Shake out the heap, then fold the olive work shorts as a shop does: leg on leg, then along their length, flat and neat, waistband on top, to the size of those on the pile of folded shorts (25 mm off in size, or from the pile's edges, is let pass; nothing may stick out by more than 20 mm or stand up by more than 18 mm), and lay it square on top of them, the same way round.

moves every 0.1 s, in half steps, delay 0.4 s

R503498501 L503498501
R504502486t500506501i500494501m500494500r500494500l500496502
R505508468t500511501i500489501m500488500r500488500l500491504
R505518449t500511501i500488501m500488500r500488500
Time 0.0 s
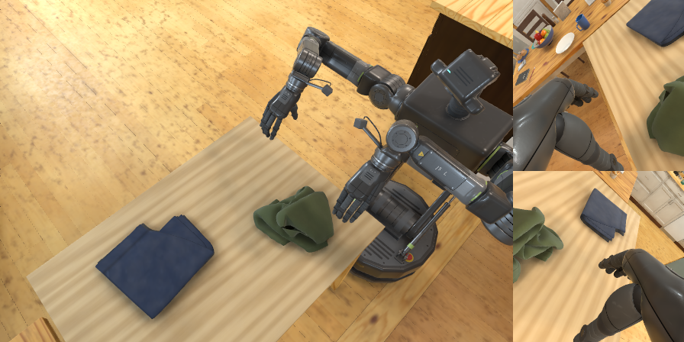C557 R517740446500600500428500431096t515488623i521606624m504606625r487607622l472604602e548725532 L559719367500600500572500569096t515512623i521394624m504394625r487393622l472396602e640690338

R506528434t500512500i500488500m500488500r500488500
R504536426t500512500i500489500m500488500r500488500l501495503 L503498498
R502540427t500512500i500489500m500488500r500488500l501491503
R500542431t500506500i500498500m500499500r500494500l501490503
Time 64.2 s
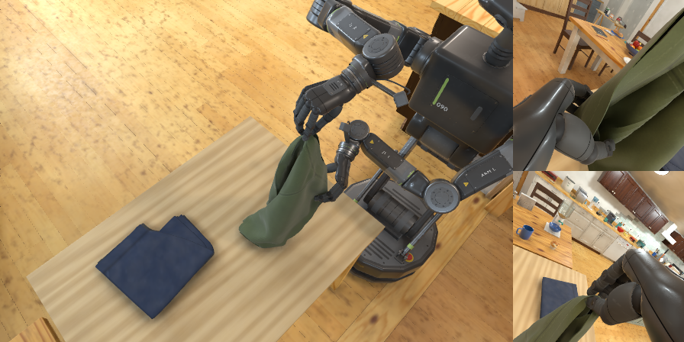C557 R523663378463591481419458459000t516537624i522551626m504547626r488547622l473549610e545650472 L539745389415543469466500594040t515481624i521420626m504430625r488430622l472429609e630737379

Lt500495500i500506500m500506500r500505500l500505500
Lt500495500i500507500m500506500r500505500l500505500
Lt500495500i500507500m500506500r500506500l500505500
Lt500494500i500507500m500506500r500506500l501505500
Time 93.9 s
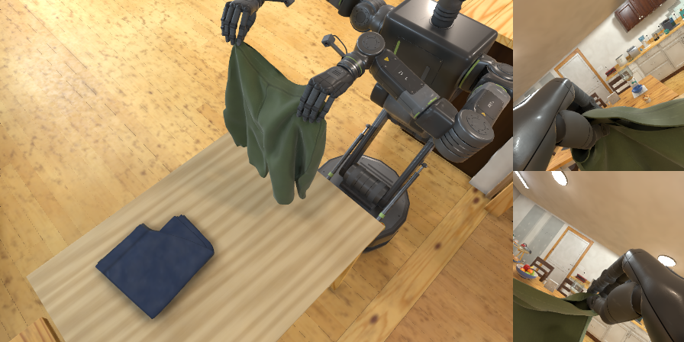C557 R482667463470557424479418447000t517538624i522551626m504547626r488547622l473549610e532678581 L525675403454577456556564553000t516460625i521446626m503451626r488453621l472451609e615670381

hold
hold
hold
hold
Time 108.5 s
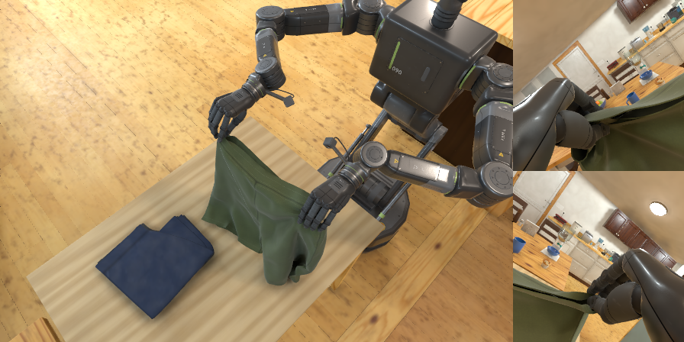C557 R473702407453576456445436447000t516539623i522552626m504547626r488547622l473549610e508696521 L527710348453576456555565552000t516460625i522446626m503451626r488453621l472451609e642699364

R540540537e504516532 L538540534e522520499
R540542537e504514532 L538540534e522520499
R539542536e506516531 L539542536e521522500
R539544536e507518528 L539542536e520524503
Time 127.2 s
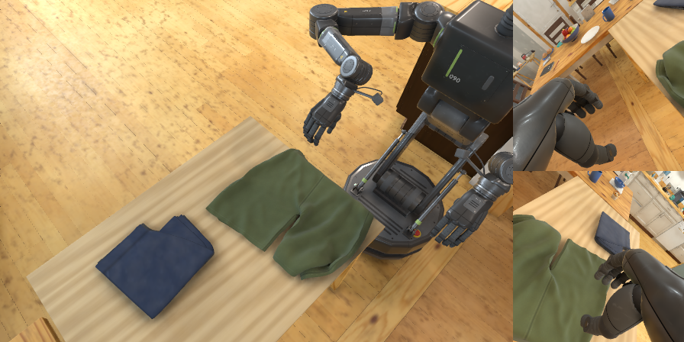C557 R548732430494600494428491432055t515512624i521582625m504582625r487583621l472584609e552699527 L621732352487598488572518567055t515489624i521419625m504418625r487418621l472416609e720698352

B502525476
B502528472
B503532468
B504537463
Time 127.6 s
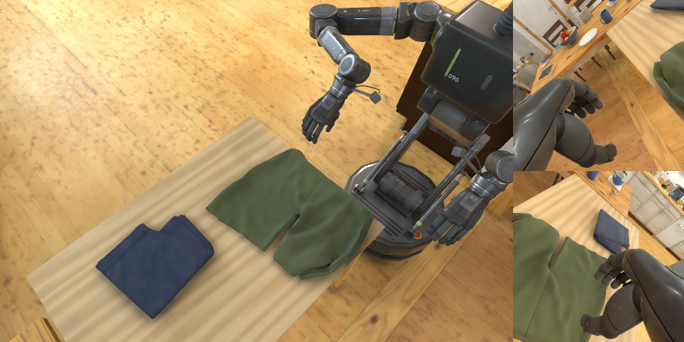C557 R548732431494600494426492434055t515512624i521582625m504582625r487583621l472584609e557699527 L619732351487598488574517565055t515489624i521419625m504418625r487418621l472416609e720698347

B504541458
B504544455
B505549451
B506552448
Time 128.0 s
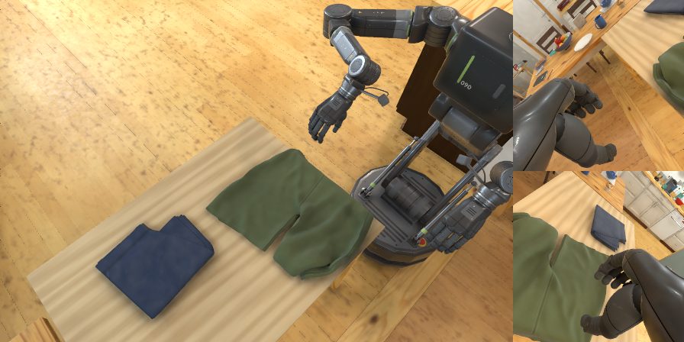C557 R552732432493600495420491440055t515512624i521582625m504582625r487583621l472584609e570699527 L617732346486598490579518559055t515489624i521419625m504418625r487418621l472416609e715698332

B506555445
B506558442
B507561439
B508562437
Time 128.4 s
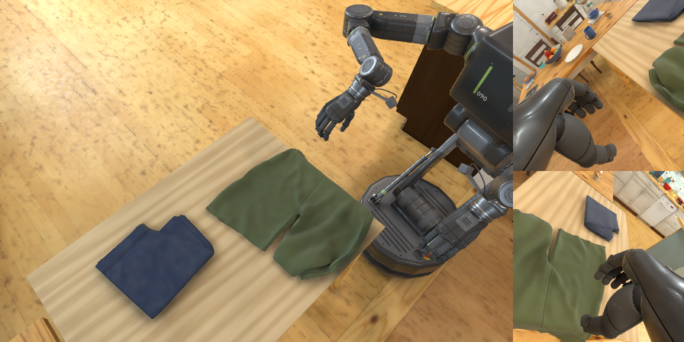C557 R559732433493600496413491452055t515512624i521582625m504582625r487583621l472584609e590699525 L611732339485598491586518548055t515489624i521419625m504418625r487418621l472416609e706698312

B508565434
B508568432
B509570430
R501498497 B509570429
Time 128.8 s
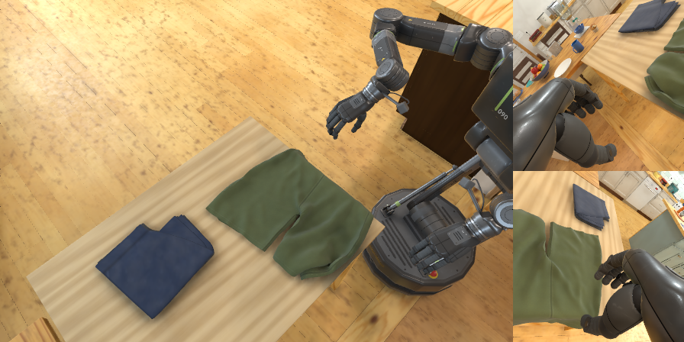C557 R568732433492600497406491467055t515512624i521582625m504582625r487583621l472584609e614699518 L603732332483598494593518532055t515489624i521419625m504418625r487418621l472416609e692698288

B509570428
B509571428
B509571428
B509572427
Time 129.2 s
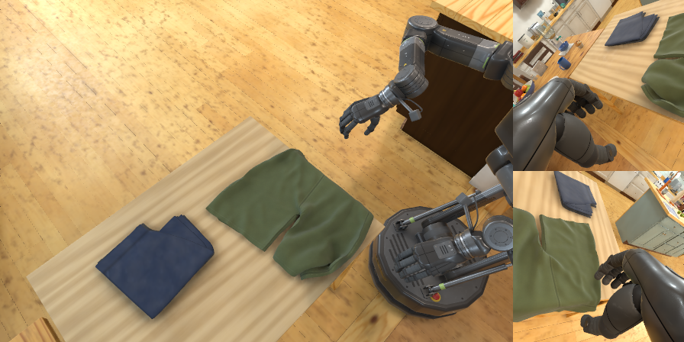C557 R577732431491600499401491487055t515512624i521582625m504582625r487583621l472584609e640699505 L592732325483598498598518513055t515489624i521419625m504418625r487418621l472416609e670698264

B509571429
B509571429
B509569430
B508568431
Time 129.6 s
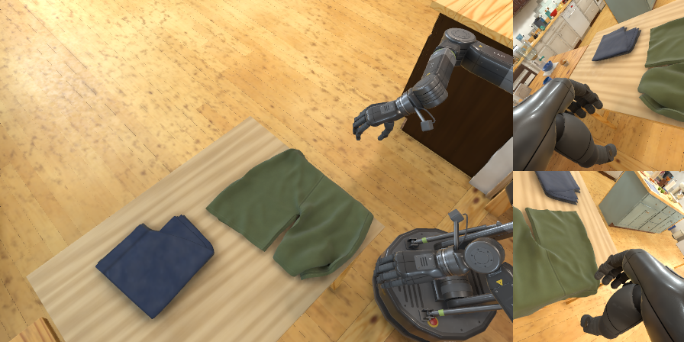C557 R587732428491600501401491508055t515512624i521582625m504582625r487583621l472584609e664699487 L578732321483598501598518492055t515489624i521419625m504418625r487418621l472416609e642698245

B508566434
B508565435
B508562437
B507559439
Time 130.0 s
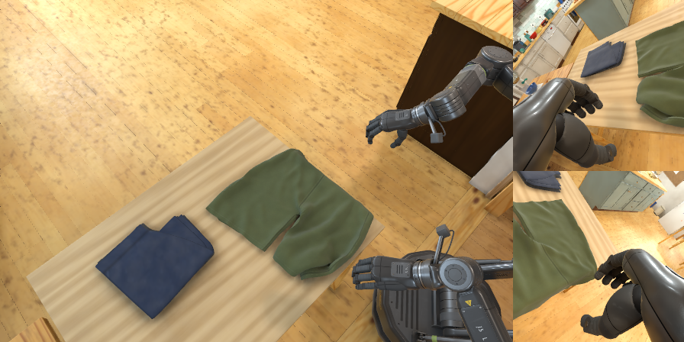C557 R595732422492600503404491528055t515512624i521582625m504582625r487583621l472584609e683699464 L565732318483598505594518472055t515489624i521419625m504418625r487418621l472416609e612698232

B506556443
B506553447
B505550450
B505547453
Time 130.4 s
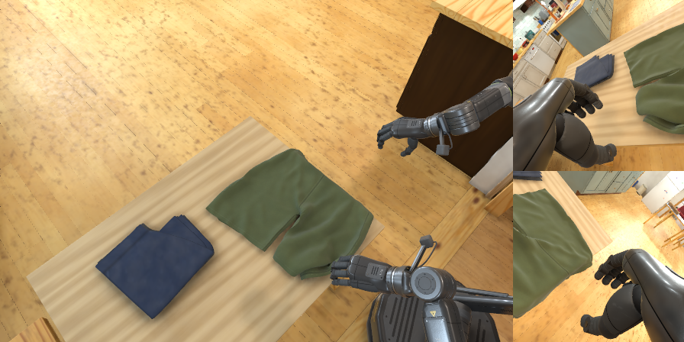C557 R602732415492600504411491545055t515512624i521582625m504582625r487583621l472584609e696699441 L552732320485598508587518455055t515489624i521419625m504418625r487418621l472416609e583698225

B504544456
B504540460
B503535465
B503530469
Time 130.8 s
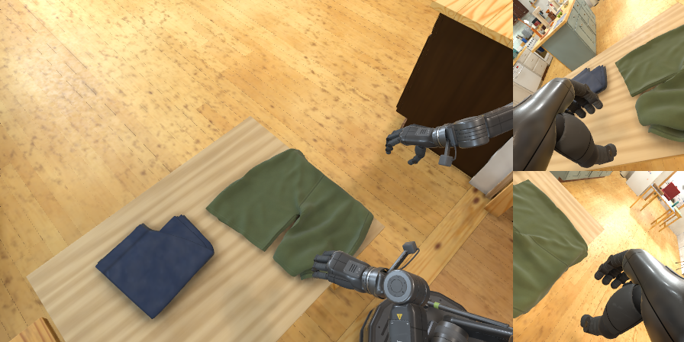C557 R606732409493600505419491558055t515512624i521582625m504582625r487583621l472584609e702699420 L542732322486598510580517442055t515489624i521419625m504418625r487418621l472416609e559698224

B502526473
B502522478
B501517483
B501512488
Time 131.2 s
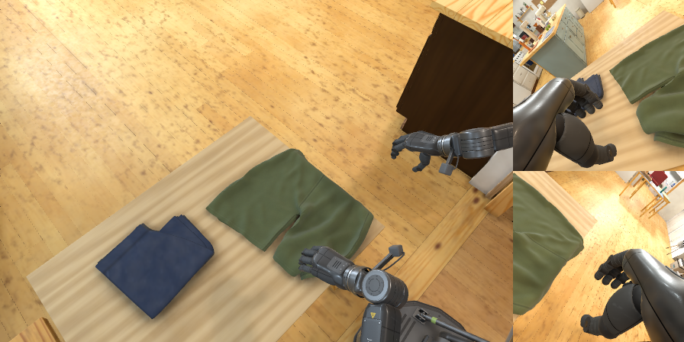C557 R608732404494600506426492567055t515512624i521582625m504582625r487583621l472584609e705699405 L535732325487598512573517433055t515489624i521419625m504418625r487418621l472416609e542698226

B500507493
hold
hold
hold
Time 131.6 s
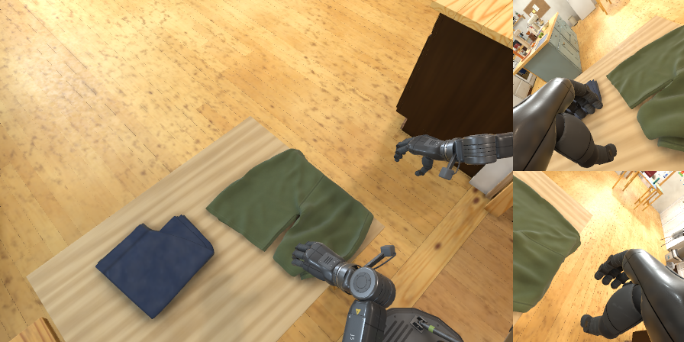C557 R609732401494600506431492572055t515512624i521582625m504582625r487583621l472584609e706699398 L532732327488598513568517429055t515489624i521419625m504418625r487418621l472416609e533698227

hold
hold
hold
R501502497 L501502497
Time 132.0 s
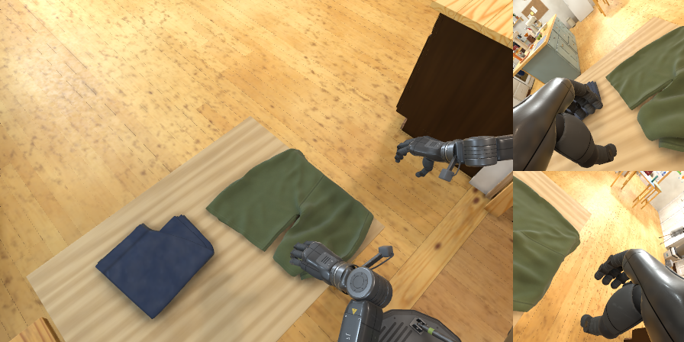C557 R610732401494600506431492572055t515512624i521582625m504582625r487583621l472584609e707699397 L532732327488598513568517429055t515489624i521419625m504418625r487418621l472416609e533698227

R502510499e497528499 L502510499e501528502
R502524499e493552499 L502524499e500554504
R502538499e492568502 L502538499e499570507
R500546500500500500500e492572502 L500546500e498574508
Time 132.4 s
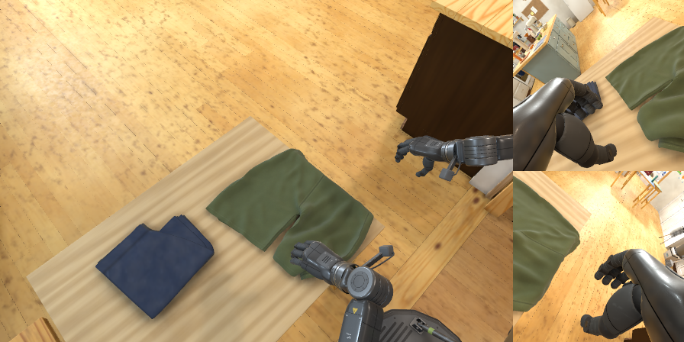C557 R610732401494600506431491572055t515512624i521582625m504582625r487583621l472584609e707699397 L532733327488598513568517429055t515489624i521419625m504418625r487418621l472416609e533698227

R500554500e492576502 L500554500e499578507
R500556500e494574501 L502556499e499576507
R502550499e493568504 L502550499500500500500e497568506
R502548499500500500500e493566504 L502548499e495566507
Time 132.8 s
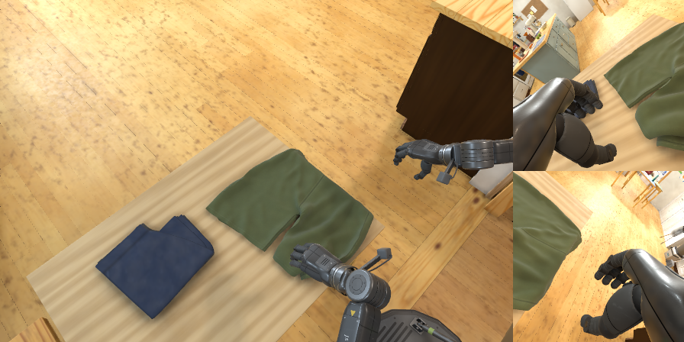C557 R610739401494600506431492572055t515512624i521582625m504582625r487583621l472584609e705712397 L532739327488598513568517429055t515489624i521419625m504418625r487418621l472416609e533711228

R501546497e491566505 L502546499499500498500e495568507
R502546499e491562505 L502546499e495566507
R500544500e492560507 L500544500e495562507
R502546499499500498500e492562507 L502546499e495562507
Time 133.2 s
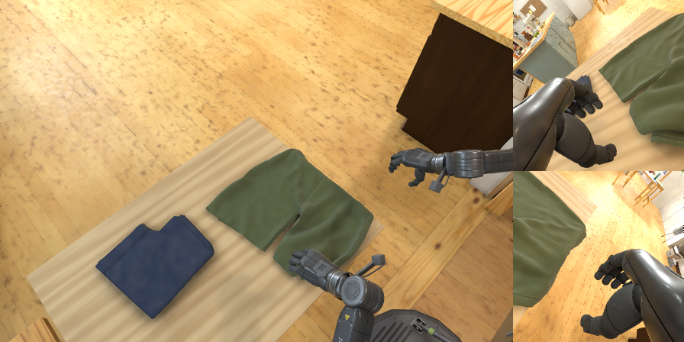C557 R610750402494600506431492572055t515512624i521582625m504582625r487583621l472584609e704726398 L532750327488598513568517429055t515489624i521419625m504418625r487418621l472416609e532726229

R501540497e491558508 L502540499e493558508
R502540499e491558508 L502540499e493558508
R502540499e492558509 L502540499e492560509
R502542499e491562508 L502542499e493564511
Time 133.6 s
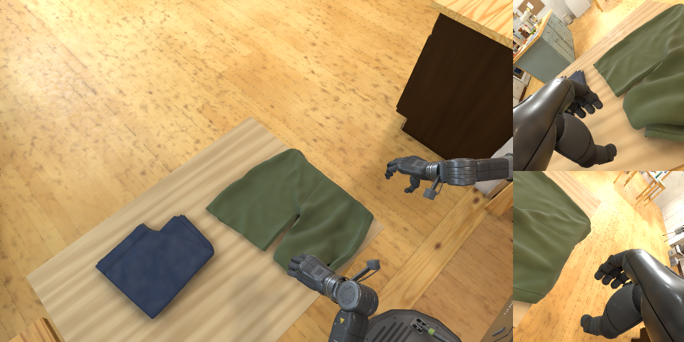C557 R610760402495600506431492572055t515512624i521582625m504582625r487583621l472584609e703739399 L532760328489599512568516429055t515489624i521419625m504418625r487418621l472416609e531739231

R502540499e489562509 L502540499e493564511
R501540497e489564509 L501540497e493564511
R501538497e487564510 L501538497e491564512
R501534497501500502500e485562511 L501534497e490564515
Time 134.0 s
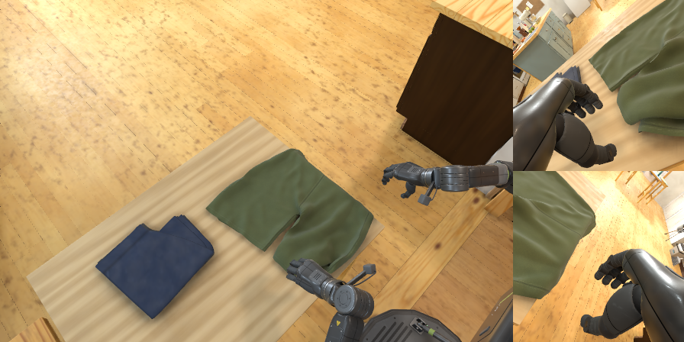C557 R610769401495600505431493572055t515512624i521582625m504582625r487583621l472584609e701751401 L532769328489599512568516429055t515489624i521419625m504418625r487418621l472416609e530751232

R502526499e480562514 L502524499501500502500e489564520
R503514498e480548509 L503512498e493550520
R502500499e486526503 L503500498e498528513
R502492496503500501500 Le502508503
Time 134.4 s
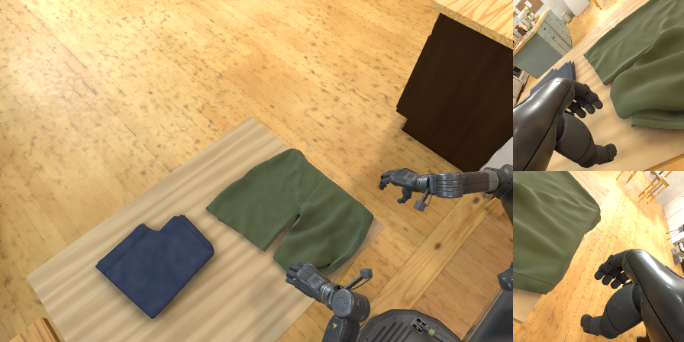C557 R610777401495600505431493572055t515512624i521582625m504582625r487583621l472584609e698764403 L532777327489599512568516429055t515489624i521419625m504418625r487418621l472416609e528764235

hold
hold
hold
R503506501498500501500t500499500m500501500l500501500 Lt500499500i500501500m500501500
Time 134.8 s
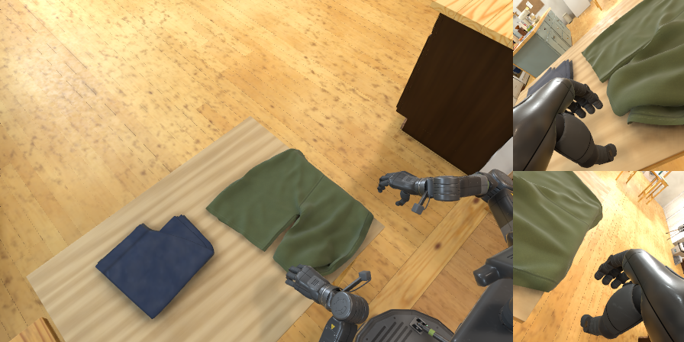C557 R610779402494600506431492572055t515512624i521582625m504582625r487583621l472584609e696770404 L532779327488598513568517429055t515489624i521419625m504418625r487418621l472416609e527771238

R517522502497504511500t500497500i500502500m500502500r500502500l500502500 L503500501500504500500m500502500r500505500l500505500
R533544502497508523500l500502500 L505500504500508500500t501488499i500506500m500503499
R545560502495510528500 L508502509498512501500t500498500i500502500m500502500r500502500l500501500
R544562500495510528500m500501500 L509502511497514499500t500494500i500503500m500502500r500501500l500501500
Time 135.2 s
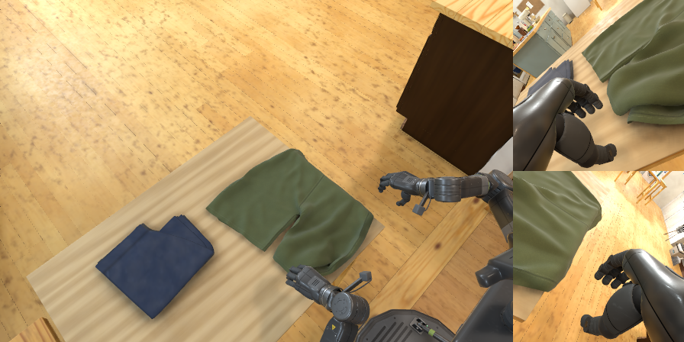C557 R610780401494600507431491572055t515512624i521582625m504582625r487583621l472584609e696770404 L532780327488599513568517429055t515489624i521419625m504418625r487418621l472416609e527771238

R531554501495510528500 L507504512497514499500t501481496i500511498m500508499
R515540498495510528500 L506504510499514498500t500499500i500501500m500501500
R505530497495512528500 L507506512499516498500t500505500m500501500
R505528497495512528500 L509506511498516497500t499512502m500498501
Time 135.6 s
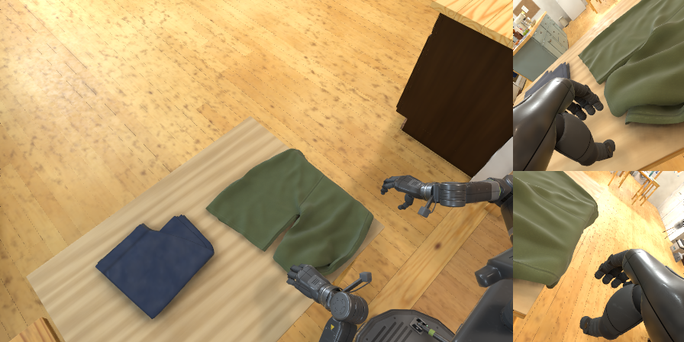C557 R616789402480598504437484576060t515509624i521584625m504584625r487584621l472587609e717771396 L533780329489599512563517424046t515483624i521422625m504421625r487422621l472419609e527771238

R505528497495510528500 L509504511496516498500
R507526496495510528500 L509502511497516499500
R504524495495510528500 L509504511499516498500
R504524495495510528500 L509506511499514498500
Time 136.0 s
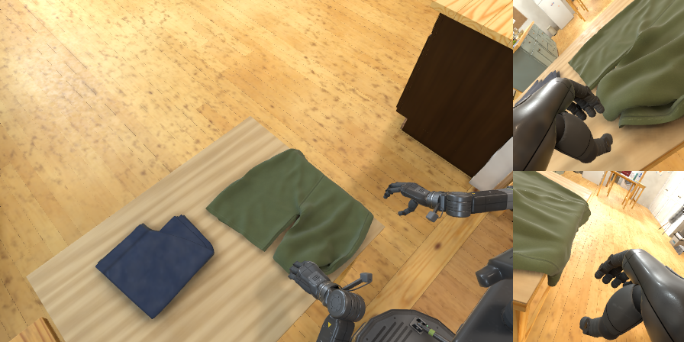C557 R618797402461592504447475581060t515509624i521584625m504584625r487585621l472587609e729770390 L534781331492599512555515418041t515480624i521424625m504423625r487422621l472420609e527772238

R502522496495510528500e520528466 L506504510499514498500
R504522495495510528500e518536460 L506502510497514499500
R502520496495510528500e514546453 L507502508497512499500
R502518496495512528500 L506502506499510498500
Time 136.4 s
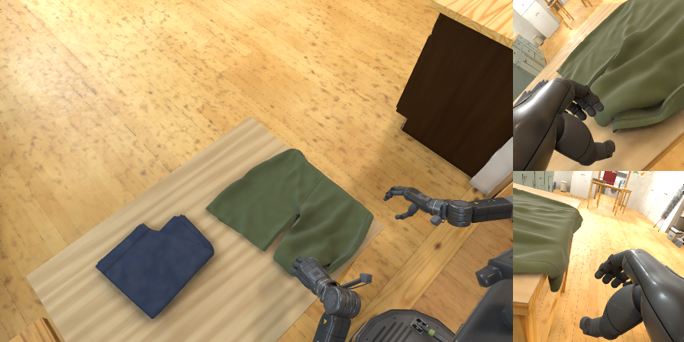C557 R618802401444583504459468585060t515509624i521584625m504584625r487585621l472587609e735772383 L536783334494599511546512412045t515484624i521423625m504423626r487422621l472420609e527772239

R502516496495512528500
R501516495495510528500
R501516493495510528500
R499514494497510527500
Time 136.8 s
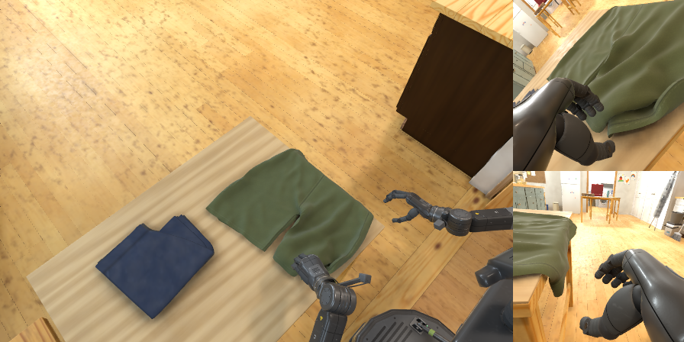C557 R618806401429570506472464589060t515509624i521584625m504584625r487585621l472587609e739781374 L537783336496599510537510408045t515484624i521423625m504423626r487422621l472420609e527772241

R499512494495512528500
R498510492495512528500e477562407
R497508490495510528500e469558405
R497508490495510528500 L502498499
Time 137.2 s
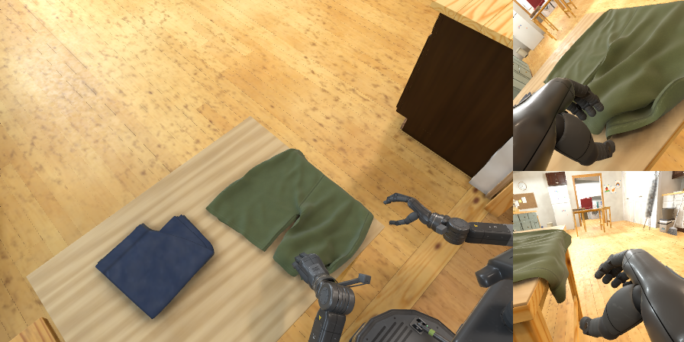C557 R618809400417556509486463592060t515509624i521584625m504584625r487585621l472587609e738794358 L537784336497599510536510407045t515484624i521423625m504423626r487422621l472420609e527772241

R495506491495510528500
R495506491496510525500
R496502493498506517500
R497500495
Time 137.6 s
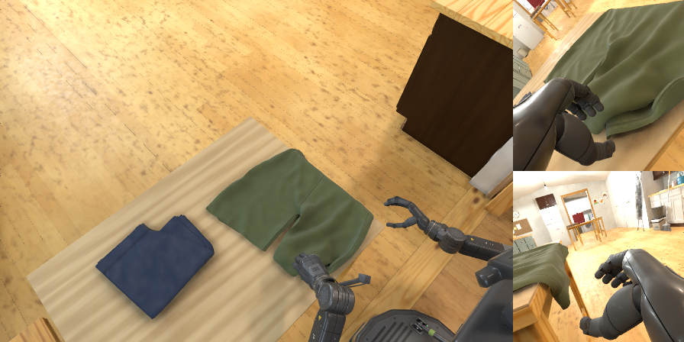C557 R617811399409539514499465594060t515509624i521584625m504584625r487585621l472587609e732806338 L537784336497599510536510407045t515484624i521423625m504423626r487422621l472420609e527772241

hold
hold
hold
hold
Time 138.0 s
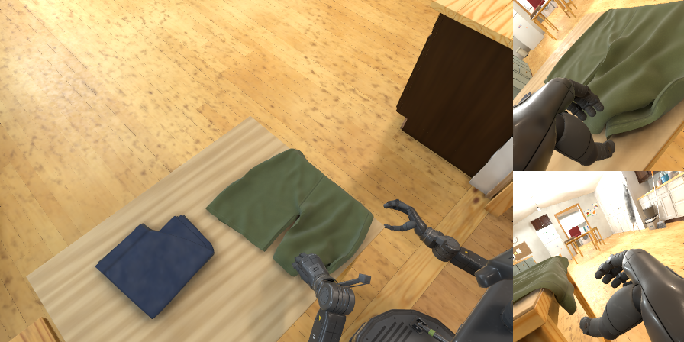C557 R616811397405526518510468594060t515509624i521584625m504584625r487585621l472587609e723813322 L537784336497599510536511407045t515484624i521423625m504423626r487422621l472420609e527772241

R495504503t500506500i500495500m500495500r500495500l500495500 L502498499500502500500t500494500i500505500m500505500r500505500l500505500
R491512508500498500500 L503498501498504501500r500510500
R485518513500496500500t500506500i500495500m500495500r500495500l500495500 L503500501498506501500t500494500i500505500m500505500r500505500l500505500
R482520517500496500500t500504500m500499500r500497500 L504500502500508500500t500495500i500505500m500505500r500505500l500505500
R480520518500494500500t501516498i500492499m500496499l500498500 L504500502500508500500t500496500i500505500m500505500l500505500
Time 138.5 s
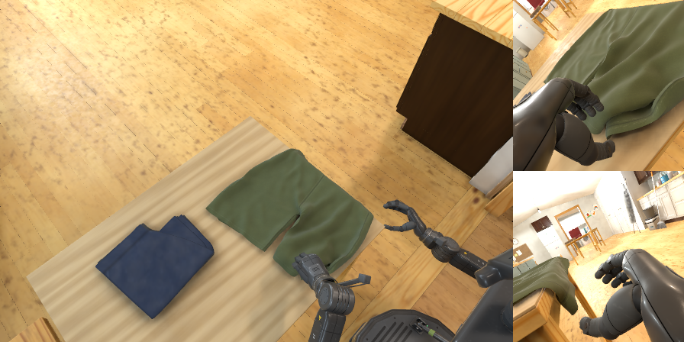C557 R615812398405526519510468594059t515510624i521583625m504584625r487584621l472585609e723813322 L538784336497599510536511407043t515483624i521424625m504424626r487423621l472421609e527772241

R478518515500494500500t500501500i500499500m500499500l500499500 L504500502500508500500t501490498i500505499m500503499
R478518515500494500500t501511498i500493499m500495499 L503502501498510501500t500499500i500501500m500501500
R479516512t500493501i500503501m500500501 L503502501498510501500t501492498i500504499m500503499
R479514512500494500500 L503502501500508500500t499503501i500499501m500500501
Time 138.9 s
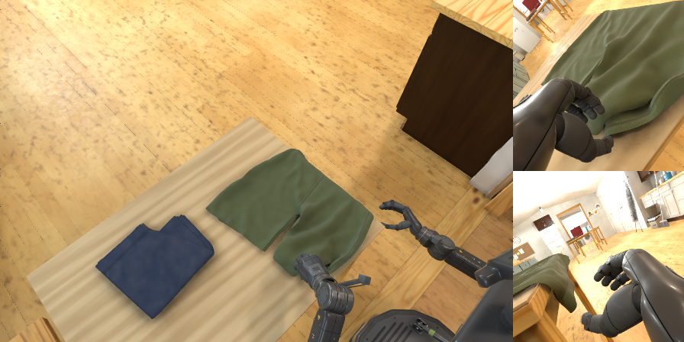C557 R611816401405526516507468594044t515519624i521577625m504579625r488578621l472580609e719815325 L538784337497600509531510406029t515476625i521431625m504431626r487431621l472428609e527772241

R478512510500494500500 L503504501499508498500
R476510511500494500500 L503504501499508498500m500499500
R477508508500496500500 L503504501500508500500t500502500
R477506508499496498500 L503504501500508500500
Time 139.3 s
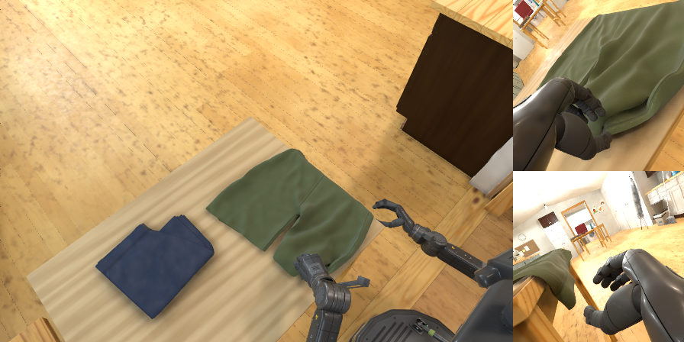C557 R607819403404525513504468595039t516522624i521575625m504576625r488578621l472580609e715817328 L538785337497600509526509404020t516470623i521435625m504434625r487432621l472430609e527772241

R476506507499496498500 L503506501498508501500
R472504507 L503506501498508501500
R467502503 L503506501500510500500
R462500498 L502506499499510498500
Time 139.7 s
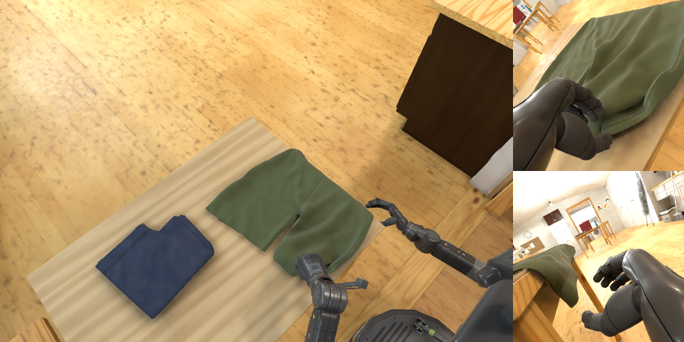C557 R602822405404525509500468595045t515517624i521577626m504577626r488578621l472580609e711818333 L539786337498600509520509402025t515473624i521433626m504433625r487432621l472430609e527773240

R466500496 L502508499499508498500
R470500496 L503510501
R478500498 L503514501
R487492498 L503516501
